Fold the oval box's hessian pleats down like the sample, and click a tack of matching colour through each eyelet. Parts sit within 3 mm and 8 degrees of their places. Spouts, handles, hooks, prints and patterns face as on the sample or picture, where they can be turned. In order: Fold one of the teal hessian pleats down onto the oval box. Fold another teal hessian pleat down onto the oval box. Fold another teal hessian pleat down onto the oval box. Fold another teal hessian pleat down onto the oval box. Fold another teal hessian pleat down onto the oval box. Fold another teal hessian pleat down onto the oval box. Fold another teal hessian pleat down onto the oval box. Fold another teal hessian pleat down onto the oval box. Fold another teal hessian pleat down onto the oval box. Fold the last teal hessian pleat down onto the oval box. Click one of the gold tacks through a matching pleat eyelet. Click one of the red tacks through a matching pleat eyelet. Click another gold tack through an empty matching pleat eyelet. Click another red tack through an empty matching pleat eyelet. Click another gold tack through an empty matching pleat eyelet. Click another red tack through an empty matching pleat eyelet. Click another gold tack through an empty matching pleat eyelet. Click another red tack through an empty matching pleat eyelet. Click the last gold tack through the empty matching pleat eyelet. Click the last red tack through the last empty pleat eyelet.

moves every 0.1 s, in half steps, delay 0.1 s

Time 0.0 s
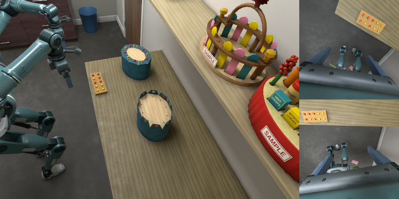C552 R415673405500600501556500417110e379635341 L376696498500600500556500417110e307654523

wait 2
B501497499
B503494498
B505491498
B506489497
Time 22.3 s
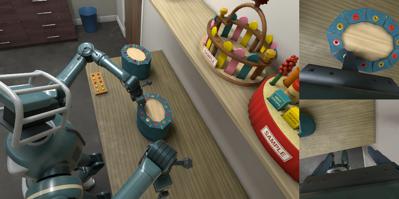C552 R518673294500600500534500406110e468635241 L509731417532594512534500406000e430671453

L498496501
L498482501500498500526
L498458504500492500500
L491444508500486500500
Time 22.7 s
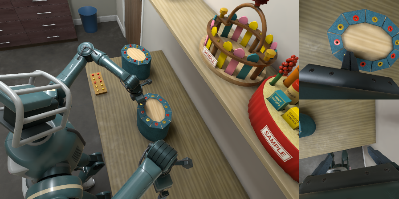C552 R518673294500600500534500406110e468635241 L509729417532594512535500406006e430671453

L462454530500482500500
L432474553500480500500
L414490567500480500500
L412500568501480502500e408520533
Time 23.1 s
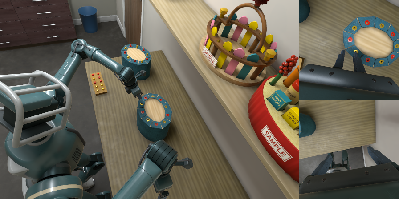C552 R518673294500600500534500406110e468635241 L499721425531594516548500412026e421669456

L414504567501480502500e406524527
L414508567501480502500e406534522
L411512566500480500500e403546517
L413516565498480501500e403550510
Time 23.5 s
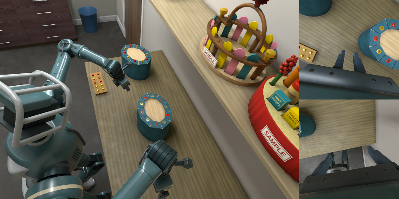C552 R518673294500600501534500406110e468635241 L480722440528594521560500420026e401675462

L416522566501482502500
L417528563501482502500
L417534563501480502500
L418542562501480502500
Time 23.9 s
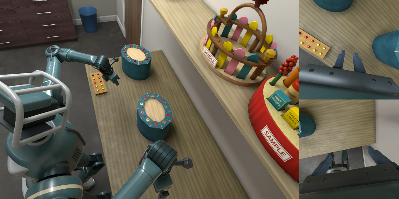C552 R518673294500600501534500406110e468635241 L462727454525594524571500429026e380687463

L425552558501480502500
L429562553500480500500
L436572549500482500500e433552464
L443580542501480502500e444542466
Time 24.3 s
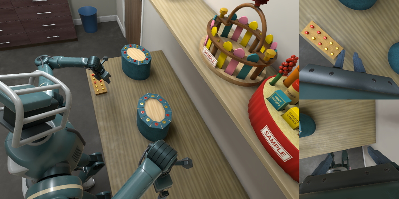C552 R518673294500600501534500406110e468635241 L446739466521594527580500440026e363701457

L458576531501480502500e464526475
L469568522500480500500e478510483
L481556514500482500500e488504491
L487542510500482500500e496502498
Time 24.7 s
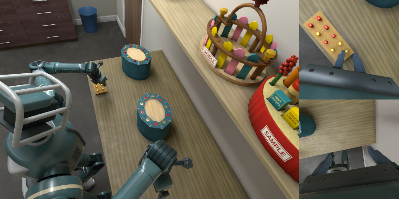C552 R518673294500600500534500406110e468635241 L437755472516594530588500453026e354707451

L493522504
L498506501500496500500
hold
hold
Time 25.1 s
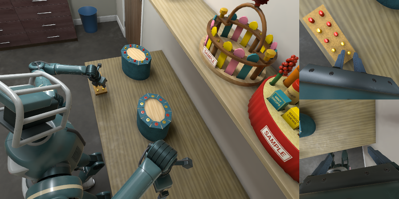C552 R518673294500600500534500406110e468635241 L436759473514594531591500459026e353707451

hold
L504520502
L507540503e509474511
L504538502
L503524501
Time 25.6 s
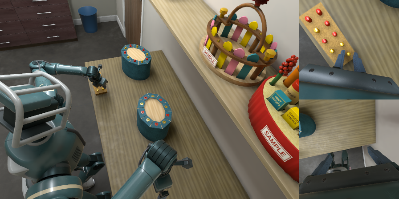C552 R518673294500600500534500406110e468635241 L437763473514594531591500459026e355705452

L500510500
hold
hold
L500500500500500500474
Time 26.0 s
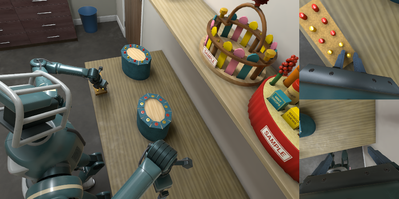C552 R518673294500600500534500406110e468635241 L437766474514594531591500459026e355703453

hold
hold
hold
L502496499
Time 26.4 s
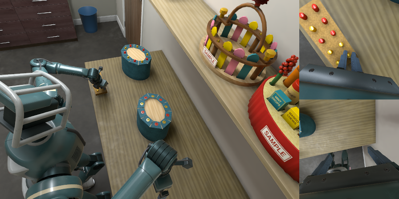C552 R518673294500600500534500406110e468635241 L437766474514594531591500459013e355703453

L502478499
L502454499500502500500
L510432494500508500500
L523420484500516500500
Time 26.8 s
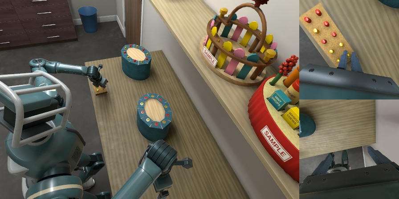C552 R518673294500600500534500406110e468635241 L438759473515594531591500458013e355703452

L535414474500520500500
L547412466500522500500
L558416457500522500500
L566426450500522500500
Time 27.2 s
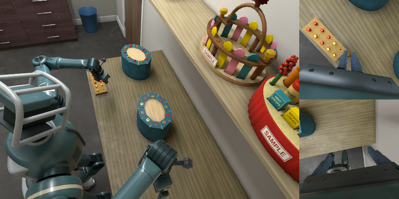C552 R518673294500600500534500406110e468635241 L446741467519594528583500444013e360701456

L573438443500522500500
L578446440500520500500
L581456436500520500500
L584466434500522500500e592440512
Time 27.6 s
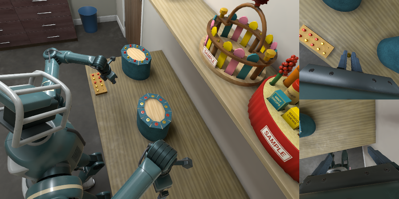C552 R518673294500600500534500406110e468635241 L462727455523594526573500432013e376691462

L586474433500522500500e594438504
L588478432499522498500e593442495
L586486431497522499500e596456488
L586488431499520498500e595462482
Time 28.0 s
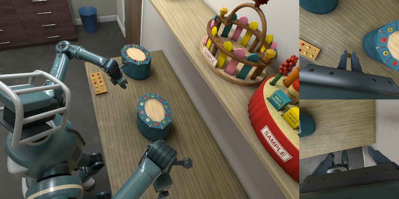C552 R518673294500600500534500406110e468635241 L480722440526594521561501421013e397678463

L588494430499522498500
L586496431499522498500
L577502439500522500500
L563506450502522499500
